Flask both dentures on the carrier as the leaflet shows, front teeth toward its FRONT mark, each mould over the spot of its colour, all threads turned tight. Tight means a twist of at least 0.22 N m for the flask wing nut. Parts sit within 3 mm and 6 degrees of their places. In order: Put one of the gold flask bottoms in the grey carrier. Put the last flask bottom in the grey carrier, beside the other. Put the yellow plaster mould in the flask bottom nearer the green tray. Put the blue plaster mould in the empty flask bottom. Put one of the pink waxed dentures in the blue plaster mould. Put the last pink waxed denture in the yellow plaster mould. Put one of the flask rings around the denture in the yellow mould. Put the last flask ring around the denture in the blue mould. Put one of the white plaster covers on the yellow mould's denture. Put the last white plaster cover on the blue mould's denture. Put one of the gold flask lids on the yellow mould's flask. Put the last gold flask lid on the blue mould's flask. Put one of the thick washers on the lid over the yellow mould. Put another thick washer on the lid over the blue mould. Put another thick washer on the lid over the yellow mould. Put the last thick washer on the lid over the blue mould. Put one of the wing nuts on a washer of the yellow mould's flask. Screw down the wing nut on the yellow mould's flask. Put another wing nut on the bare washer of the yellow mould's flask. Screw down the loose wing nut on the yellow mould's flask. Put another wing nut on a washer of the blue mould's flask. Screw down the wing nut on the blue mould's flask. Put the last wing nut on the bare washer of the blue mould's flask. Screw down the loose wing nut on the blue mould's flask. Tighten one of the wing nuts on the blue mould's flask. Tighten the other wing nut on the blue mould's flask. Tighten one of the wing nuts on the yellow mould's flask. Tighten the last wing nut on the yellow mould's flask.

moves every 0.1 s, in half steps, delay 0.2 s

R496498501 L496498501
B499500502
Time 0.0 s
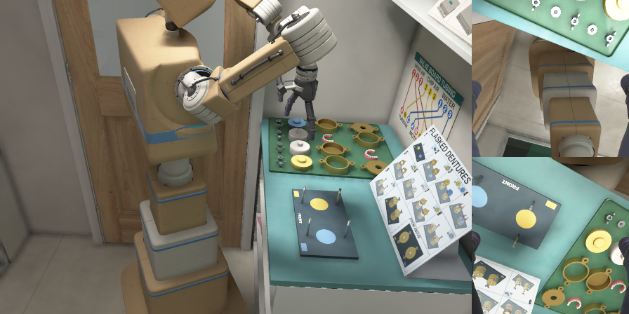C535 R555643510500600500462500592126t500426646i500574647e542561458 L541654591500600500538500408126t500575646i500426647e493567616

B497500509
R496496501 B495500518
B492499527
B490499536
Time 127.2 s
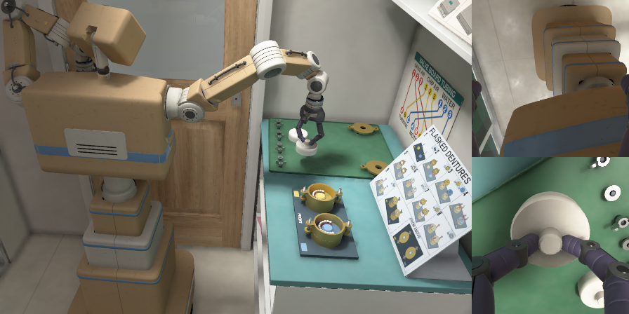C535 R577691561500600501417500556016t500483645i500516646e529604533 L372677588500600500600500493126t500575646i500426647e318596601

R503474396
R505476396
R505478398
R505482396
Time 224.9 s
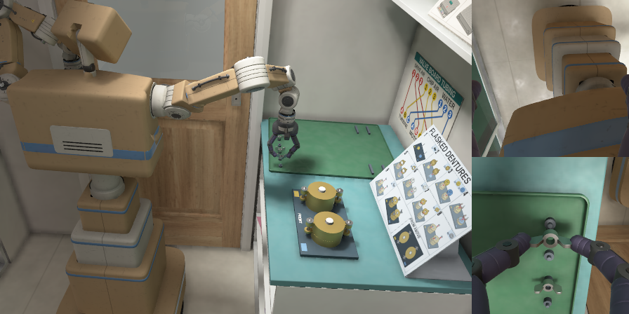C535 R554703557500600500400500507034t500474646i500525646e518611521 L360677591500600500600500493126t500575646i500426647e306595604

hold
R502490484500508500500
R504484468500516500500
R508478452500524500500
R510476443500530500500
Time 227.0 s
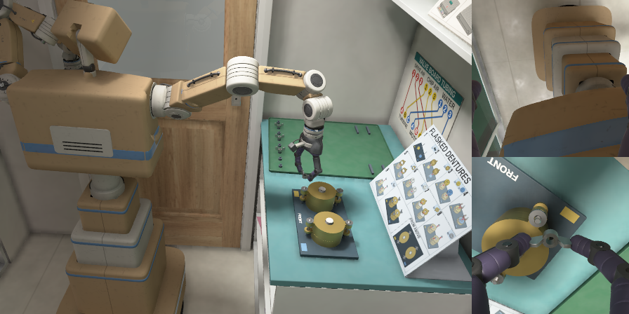C535 R567687505500600500451500587034t500474646i500525646e511608511 L361677591500600500600500493126t500575646i500426647e306595604

hold
hold
R496516499500500498500
R496534499
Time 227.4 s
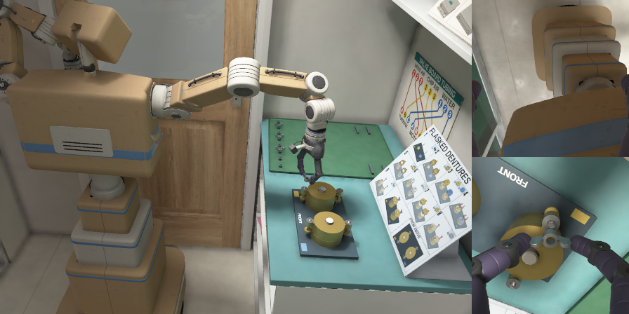C535 R567687503500600499456500590034t500474646i500525646e512609512 L360677591500600500600500493126t500575646i500426647e306595604

R496534499
R498522500
R498510500
hold
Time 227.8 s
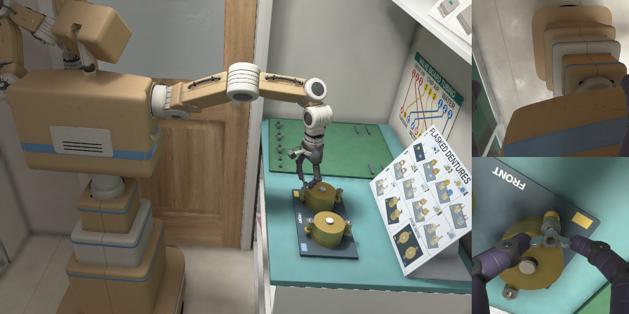C535 R567692503500600500456500590034t500474646i500525646e512612509 L361677591500600500600500493126t500575646i500426647e306595604

hold
hold
R498498500502500500500t500510497i500485496
Rt500503499i500495499
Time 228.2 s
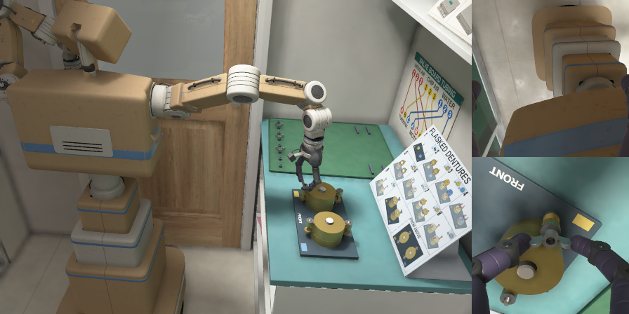C535 R567694503500600500456501590034t500474646i500525646e512612508 L360677591500600500600500493126t500575646i500426647e306595604

Rt500499500i500501500
Rt500497500i500503500
Rt500495500i500505500
Rt500494500i500507500
Ri500505500
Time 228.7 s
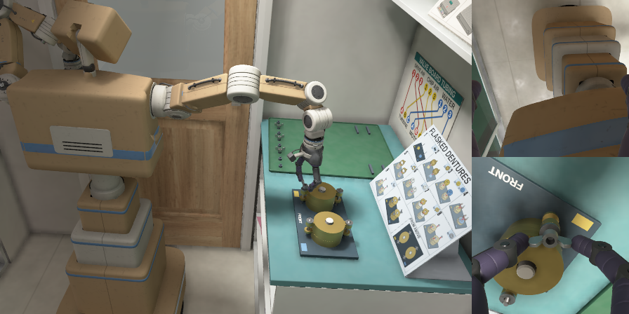C535 R567694503500600500456500590041t500471646i500528646e512613508 L361677591500600500600500493126t500575646i500426647e306595604

hold
R501496496
R525496492
R547496487
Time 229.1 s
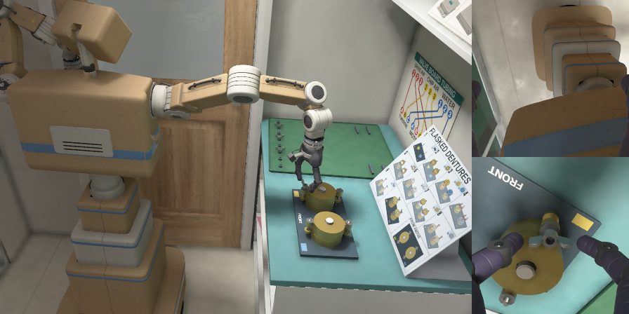C535 R567694503500600500456500590049t500467646i500533646e512613508 L361677591500600500600500493126t500575646i500426647e306595604

R546498472
R530498456
R504496450
R484496451
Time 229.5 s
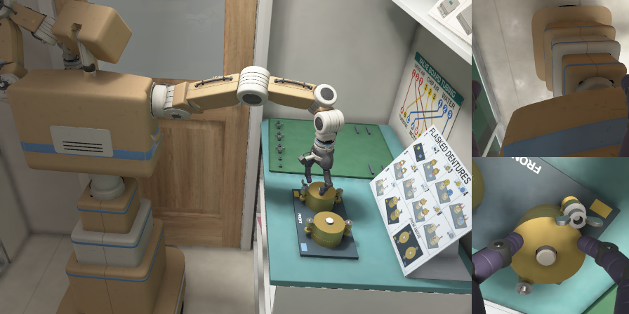C535 R575694499499600501456499590050t500466646i500533646e520617516 L361677591500600500600500493126t500575646i500426647e306595604

R466496465
R455498483
R453498505
R457498522
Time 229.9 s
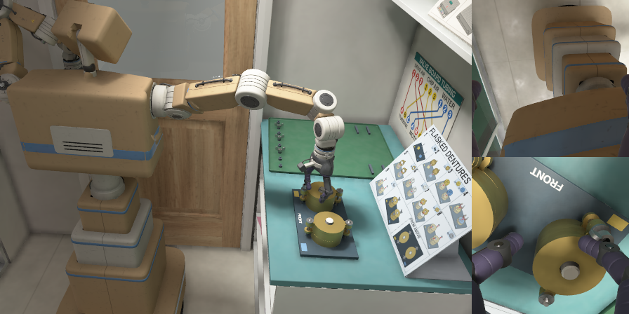C535 R572694491500600501456499590051t500466646i500534646e519618513 L361677591500600500600500493126t500575646i500426647e306595604

R474498539
R495498546i500504501
R518500542
R536500530i500505501
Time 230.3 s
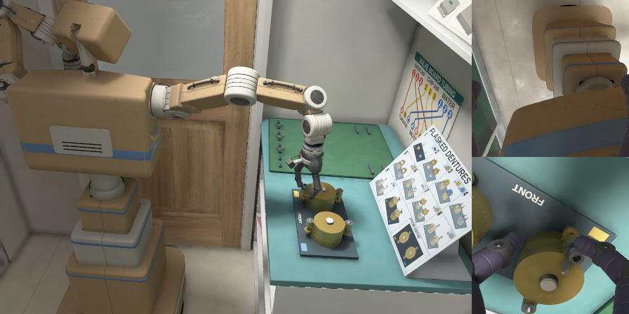C535 R566694497500600500456500590047t500466646i500530646e511613506 L360677591500600500600500493126t500575646i500426647e306595604

R545498509
R541498485
R528498464
R510496451i500497500
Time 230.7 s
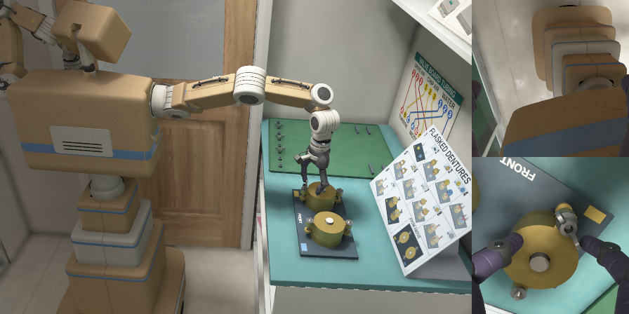C535 R574694500499600501456499590055t500466646i500538647e519617515 L361677591500600500600500493126t500575646i500426647e306595604

R487496451i500495499
R468498461i500493499
R455496481i500492499
R451496500i500493499
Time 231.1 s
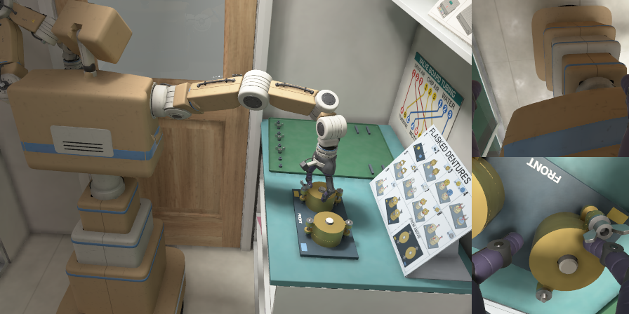C535 R574694492500600501456499590055t500466646i500538647e521620516 L361677591500600500600500493126t500575646i500426647e306595604

R455498522
R470498538
R495498546i500504501
R518500544i500505501
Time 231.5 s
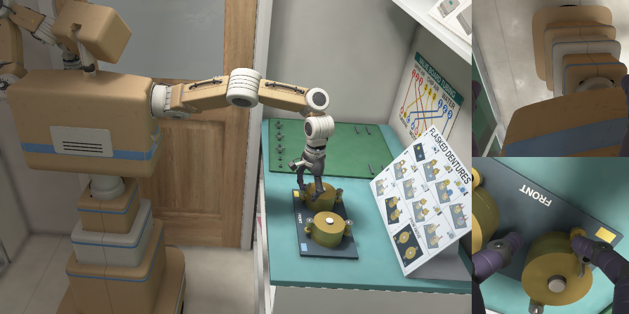C535 R566694493500600500456500590044t500466646i500527645e512614507 L360677591500600500600500493126t500575646i500426647e306595604

R536500530i500506502
R543498511i500506501
R541498485i500505501
R531498467
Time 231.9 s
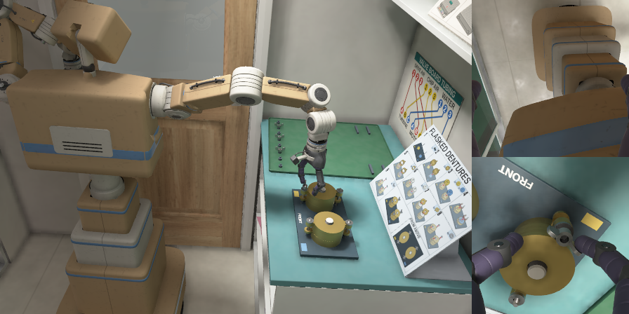C535 R571694500500600500456499590051t500466646i500534647e517616512 L361677591500600500600500493126t500575646i500426647e306595604

R511496455i500499500e523532516
R492496451i500496500
R470496462i500494499
R456496477i500492499
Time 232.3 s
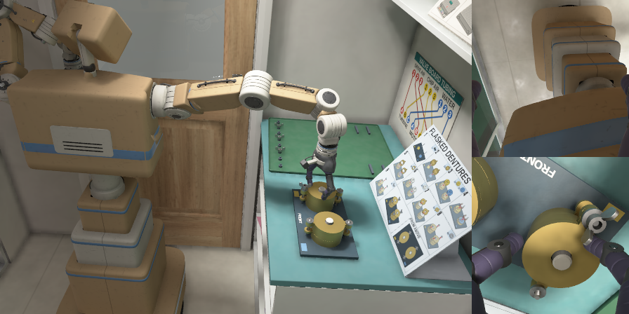C535 R575694494500600501456499590056t500466646i500539647e522621517 L361677591500600500600500493126t500575646i500426647e306595604

R449496498
R452496517i500495499
R470498538e470476478
R492500548i500503500
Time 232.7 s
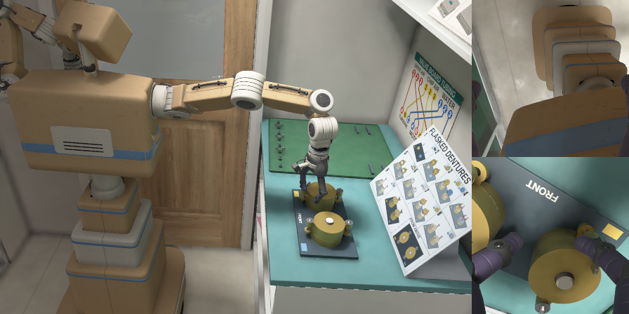C535 R568694491500600500456500590046t500466646i500529646e515617509 L360677591500600500600500493126t500575646i500426647e306595604

R515500545i500505501
R533500533i500506501
R543498511i500507501
R544498488i500505501
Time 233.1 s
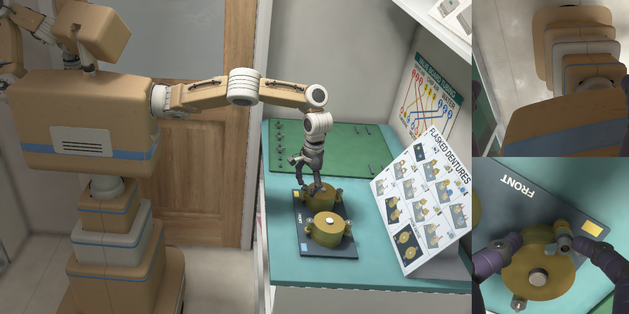C535 R568694499500600500456500590046t500466646i500529646e512614507 L360677591500600500600500493126t500575646i500426647e306595604

R533498469i500502501
R516498454
R492496451i500496500
R471496458i500494499
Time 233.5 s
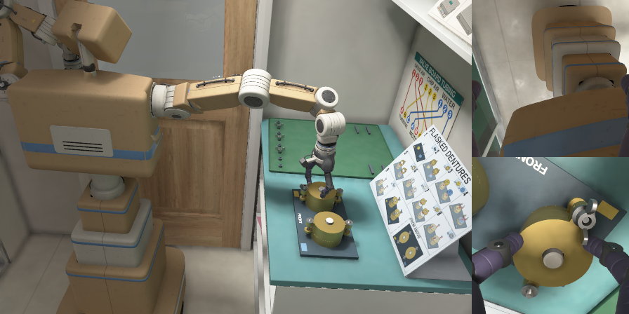C535 R576695496499600501456499590056t500466646i500539647e522621517 L361677591500600500600500493126t500575646i500426647e306595604

R455496474i500493499
R450496496i500493499
R454498517
R468498537
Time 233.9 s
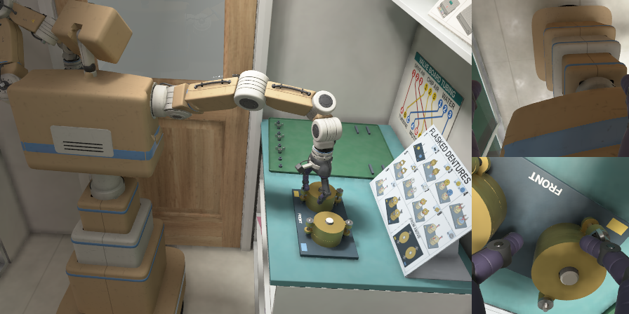C535 R571695490500600501456500590050t500466646i500533646e518618511 L361677591500600500600500493126t500575646i500426647e306595604

R490500547i500503501
R509500546i500505501
R513500530i500506501
Ri500506501
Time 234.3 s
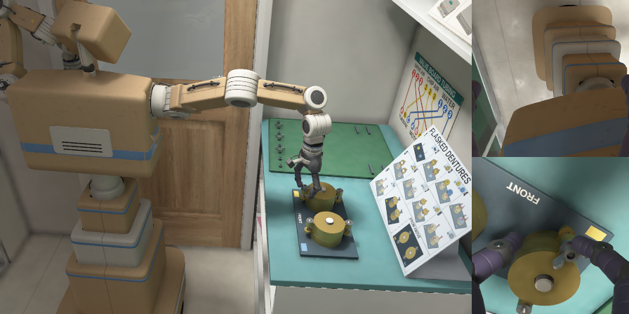C535 R566695497500600500456500590045t500466646i500528646e511614505 L360677591500600500600500493126t500575646i500426647e306595604

hold
Ri500504500
R498492500t500499500i500504500
R498470501i500502500
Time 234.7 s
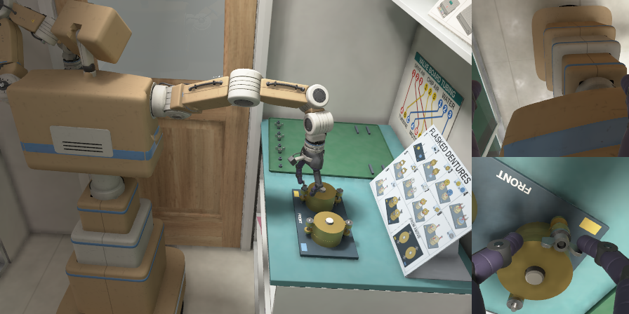C535 R567695500500600500456500590050t500466646i500533647e513615507 L361677591500600500600500493126t500575646i500426647e306595604

R496448507500498500500i500499500e494468525
R493446537500492500500e491460529
R492462572500482500500
R491482595500478500500
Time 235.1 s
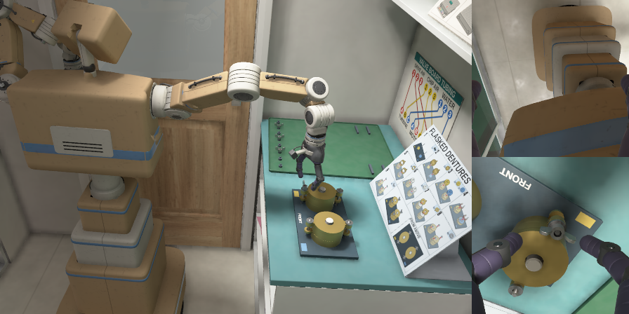C535 R567688502500600500455500589053t500466646i500535647e512611509 L361677591500600500600500493126t500575646i500426647e306595604

R490496605500476500500
R491504609502474500500
R491508609502474500500
R490510607502474500500
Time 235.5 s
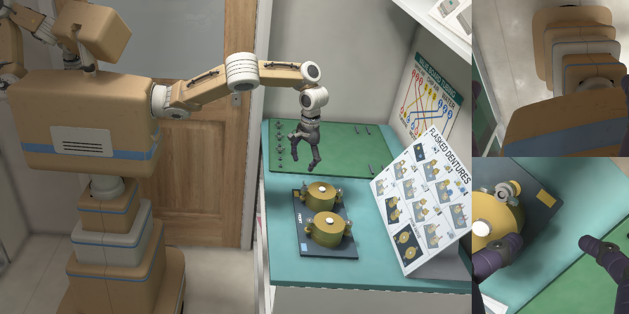C535 R566685522500600499441501581052t500466646i500534647e511606514 L361677591500600500600500493126t500575646i500426647e306595604

R490510605502474500500
R490512607502474500500
R491514609502474500500
R490514605502476500500
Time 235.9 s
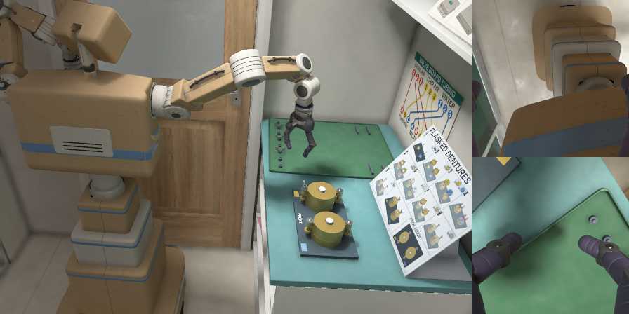C535 R564688545500600499427501568052t500466646i500534647e514606520 L361677591500600500600500493126t500575646i500426647e306595604

R490512605502476499500
R490512607502474499500
R490512605502474500500
R492512607502474500500
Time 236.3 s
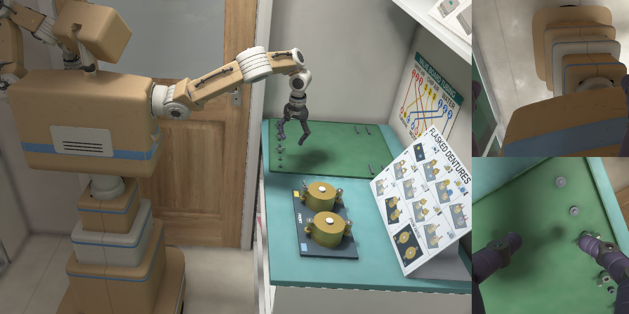C535 R562692571500600499414501551052t500466646i500534647e521608536 L361677591500600500600500493126t500575646i500426647e306595604

R492512605502474499500
R490512605502476499500
R490512605502476500500
R492510605502474500500
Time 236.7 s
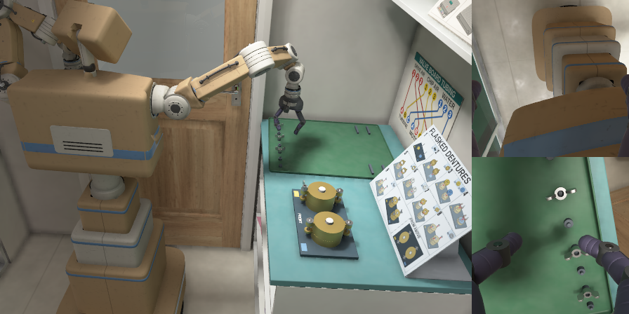C535 R561695591500600499407501537052t500466646i500534647e522610550 L361677591500600500600500493126t500575646i500426647e306595604

R492510607504474499500
R493510603504476499500
R492508597502476499500
R494506581502480499500
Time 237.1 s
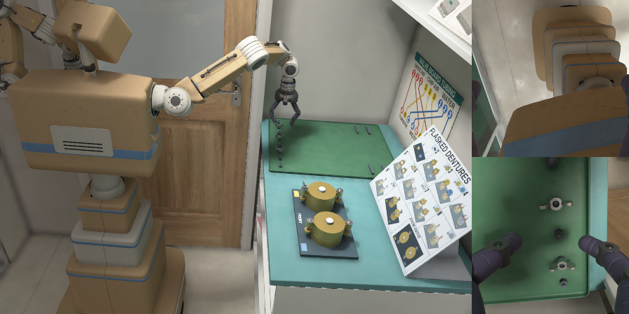C535 R559698613500600499402500520052t500466646i500534647e519613571 L361677592500600500600500493126t500575646i500426647e306595604

R496502559502486499500
R496498532502492499500
R498496510502496499500
hold
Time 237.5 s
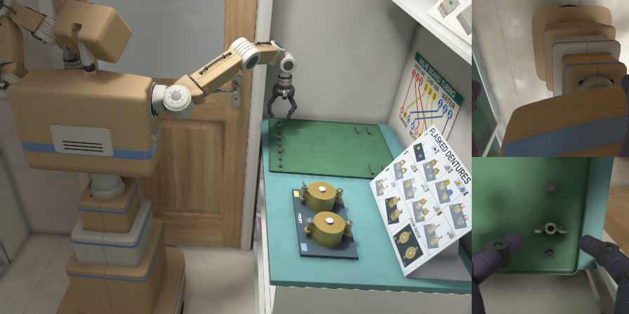C535 R558701629500600499400500507052t500466646i500534647e514620587 L361677591500600500600500493126t500575646i500426647e306595604

hold
R496514499
R496532499
R499542498
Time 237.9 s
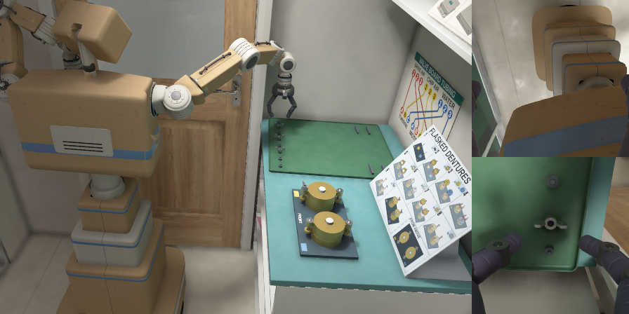C535 R558702629500600500400500506052t500466646i500534647e513621588 L360677591500600500600500493126t500575646i500426647e306595604

R499538496
R497528497
R497516497
R497506497
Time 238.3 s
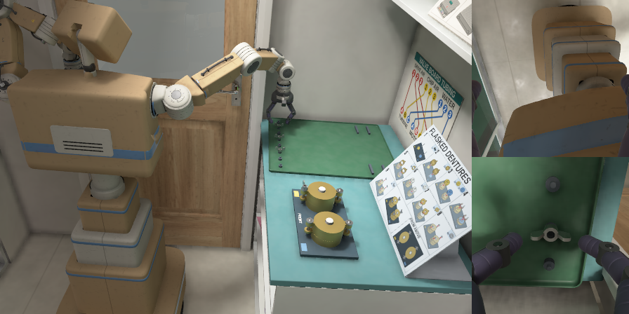C535 R558710629500600500400500506052t500466646i500534647e515625588 L361677591500600500600500493126t500575646i500426647e306595604

hold
hold
Rt500506500i500493499
Rt500512500i500487499
Rt500512500i500488500
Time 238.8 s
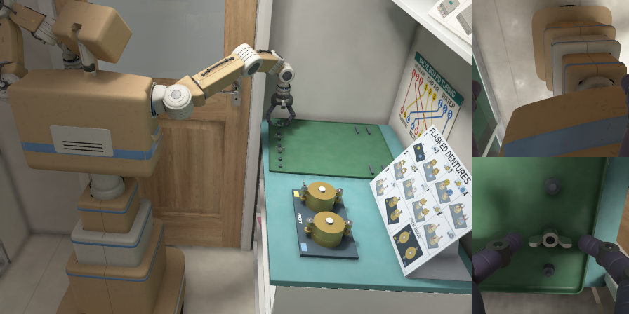C535 R558712629500600500400500506052t500466646i500534647e515626588 L361677591500600500600500493126t500575646i500426647e306595604

Rt500502500i500496500
Rt500504498i500491497
Rt500509496i500483494
Rt500513496i500481494
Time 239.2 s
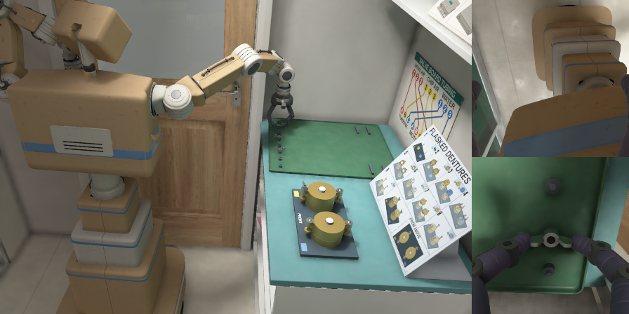C535 R558711629500600500400500506037t500473646i500527647e515626588 L361677591500600500600500493126t500575646i500426647e306595604

R497488497t500514496
R497480497
R497470497
R499466498i500481494
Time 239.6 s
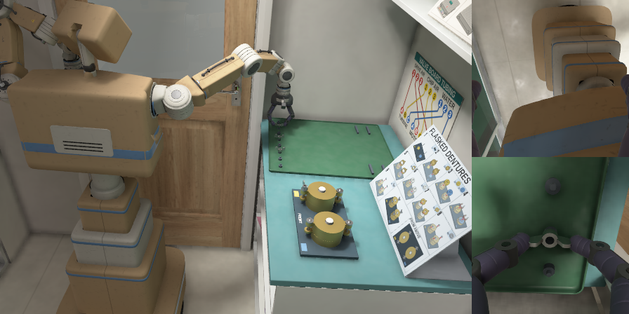C535 R558711629500600500400500506034t500474645i500525646e515626588 L361677591500600500600500493126t500575646i500426647e306595604

R499464498
R497466497
R496476499
R497488497
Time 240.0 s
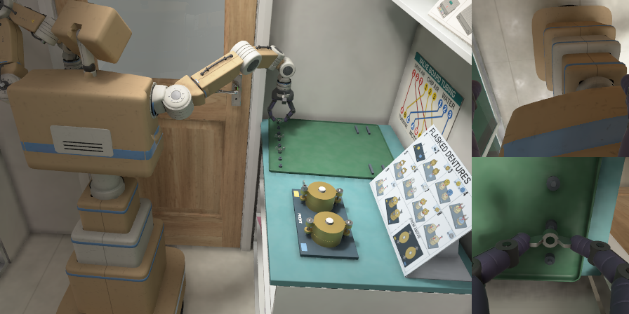C535 R558705629500600500400500506034t500474645i500525646e514623588 L361677591500600500600500493126t500575646i500426647e306595604

hold
hold
hold
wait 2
R495496497
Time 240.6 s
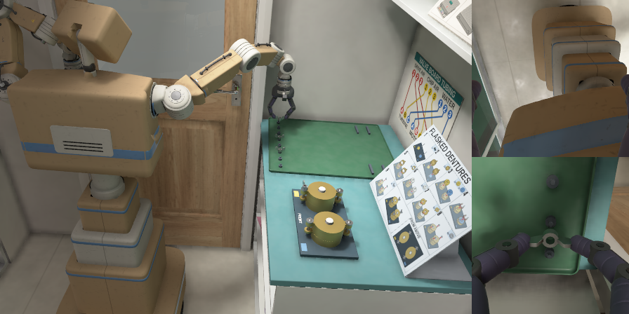C535 R558703629500600500400500506034t500474645i500525646e514621588 L361677591500600500600500493126t500575646i500426647e306595604

hold
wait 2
R502492474
R509486449
R513482425
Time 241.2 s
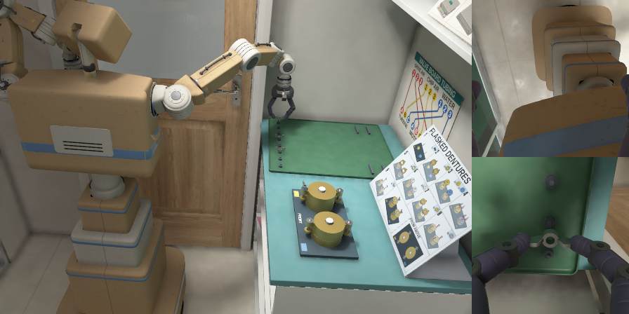C535 R558703629500600500400500506034t500474645i500525646e514621587 L361677591500600500600500493126t500575646i500426647e306595604

R517480409
R516478403
R518478397
R518478397
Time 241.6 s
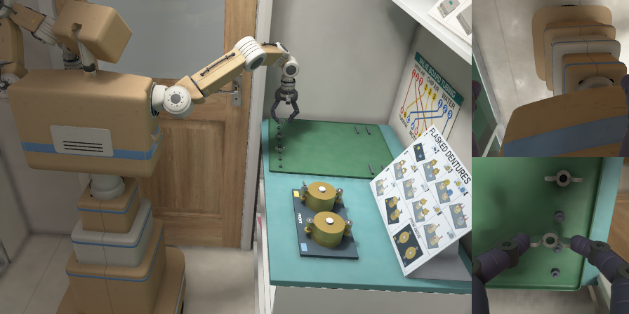C535 R561700616500600501400500506034t500474645i500525646e518615575 L361677591500600500600500493126t500575646i500426647e306595604

R518478397
R518476397
R518476395
R520476396
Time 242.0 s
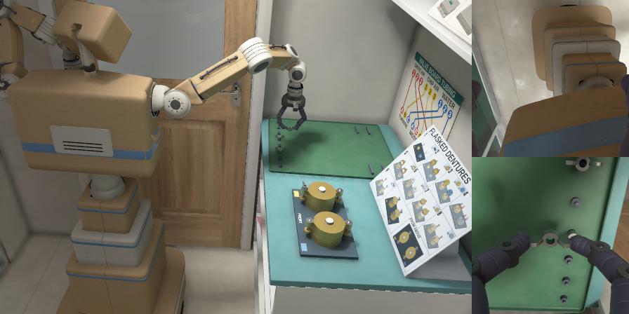C535 R565696595500600501400500506034t500474645i500525646e522611558 L361677591500600500600500493126t500575646i500426647e306595604

R520476396
R519478400
R518478402
R518478403
